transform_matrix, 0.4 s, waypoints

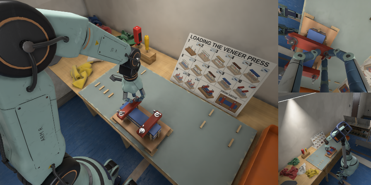R 371 49 153, -1 -1 -100, 99 -16 0, 24, tips 0 -20 147, 16 11 147, -17 10 147. Base. Camera 91 -270 741, 43 43 -79, 64 -76 -7
matrix: 0.157 0.988 -0.005 0.371 0.988 -0.157 -0.011 0.049 -0.012 -0.004 -1.000 0.153; gripper: 0.024; thumb: 0.000 -0.020 0.147; index: 0.016 0.011 0.147; middle: -0.017 0.010 0.147
base: 0.000 0.000 0.000

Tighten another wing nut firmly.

matrix: -0.695 0.719 0.001 0.374 0.719 0.695 -0.008 0.041 -0.006 -0.005 -1.000 0.160; index: 0.018 0.011 0.147; middle: -0.018 0.009 0.147
